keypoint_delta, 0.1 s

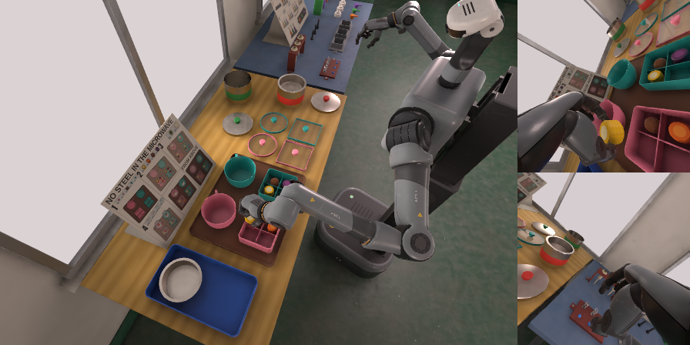R 507 790 1290, -23 97 8, -92 -25 30, 26, tips 17 17 123, 26 76 125, 6 43 74, -13 41 66. L -38 865 401, -29 95 -10, 53 7 -85, 23, tips 17 -19 124, 26 -71 125, 6 -45 63, -14 -43 56. Base. Camera 1026, -1 83 56, 100 1 0

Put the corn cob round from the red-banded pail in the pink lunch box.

R500500500504501499496499502t500500500i500500500m500500500r500500500 L499532490485496508502498482t502487498i499512497m500500500r500500500 B500500500
